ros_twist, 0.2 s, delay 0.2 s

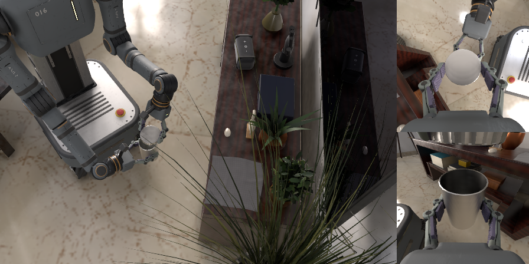R 438 89 387, 3 96 -27, 100 -3 0, 68. L 441 102 499, 13 -43 -89, -96 -28 -1, 77. Camera 1077 -235 1810, -36 32 -88, 61 79 4

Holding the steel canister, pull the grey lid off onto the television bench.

right_twist: {linear: {x: 0.000, y: 0.000, z: 0.000}, angular: {x: 0.00, y: 0.00, z: 0.00}}
right_gripper: {position: 0.055}
left_twist: {linear: {x: 0.024, y: 0.116, z: 0.008}, angular: {x: -0.02, y: -0.03, z: 0.74}}
left_gripper: {position: 0.059}
